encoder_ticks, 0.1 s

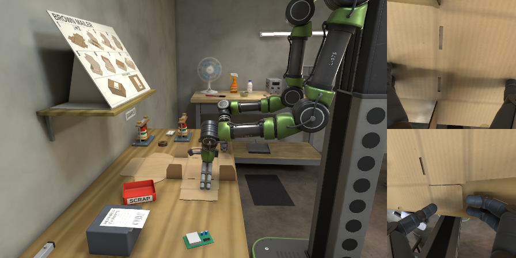R joints 13 -7 89 52 -96 77, 401 -174 23, 0 24 -97, -1 -97 -24, 48, tips 0 -33 130, 12 32 131, -12 32 131. L joints -10 4 78 40 -73 90, 486 79 -3, 8 1 -100, 0 -100 -1, 126, tips 0 103 127, 12 -103 128, -12 -103 128. Torso joints 737. Base. Camera 453 1033 498, 8 -96 -28, -100 -8 -1
2197,1972,3066,2643,957,2919,48,0,-33,130,12,32,131,-12,32,131,1929,2091,2932,2504,1214,3070,126,0,103,127,12,-103,128,-12,-103,128,737,0,0,2048

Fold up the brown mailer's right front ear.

2189,1986,3026,2642,974,2900,48,0,-33,129,12,33,131,-12,32,131,1926,2093,2911,2498,1227,3064,126,0,98,131,12,-103,128,-12,-93,135,736,0,0,2048
